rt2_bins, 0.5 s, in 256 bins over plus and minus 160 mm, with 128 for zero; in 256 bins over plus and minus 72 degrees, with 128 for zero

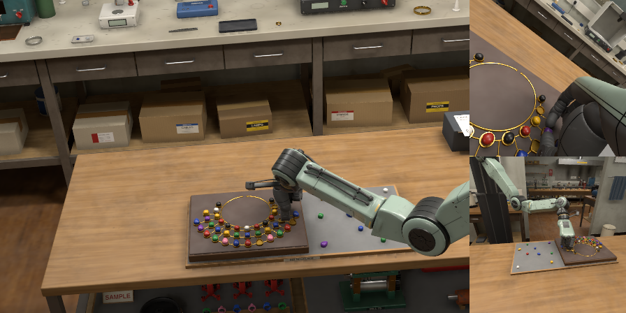R 708 290 45, 0 0 -100, 91 -42 0, 3, tips 22 40 129, 24 70 132, 8 54 76, -14 52 67. Camera -637 890 1216, 78 -28 -56, -38 -92 -7

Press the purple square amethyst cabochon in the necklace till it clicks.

0 128 128 134 128 128 128 251 128 131 128 128 126 127 128 128 137 128 126 137
